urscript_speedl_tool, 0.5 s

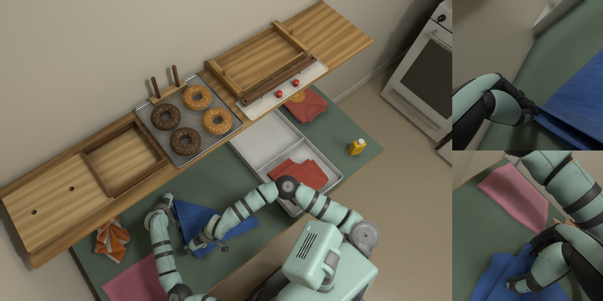R -122 1409 267, 0 100 2, -93 1 -36, 51, tips 13 7 105, 13 74 105, 1 69 105. L -248 1453 481, 3 97 25, -12 25 -96, 0, tips 9 -36 104, 17 -35 103, 3 -42 107. Base. Camera 1473, -1 89 45, 100 1 0

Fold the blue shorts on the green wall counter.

speedl(in_tool([0.002, 0.003, 0.002, 0.00, 0.00, 0.00]), a=5) # right
rq_move(95) # right
set_thumb([0.000, 0.000, 0.000]) # right
set_index([0.008, -0.008, -0.001]) # right
set_middle([0.009, 0.013, 0.001]) # right
speedl(in_tool([0.000, 0.000, 0.000, 0.00, 0.00, 0.00]), a=5) # left
rq_move(255) # left
set_thumb([0.000, 0.000, 0.000]) # left
set_index([0.000, 0.000, 0.000]) # left
set_middle([0.000, 0.000, 0.000]) # left
set_base([0.000, 0.000, 0.000])
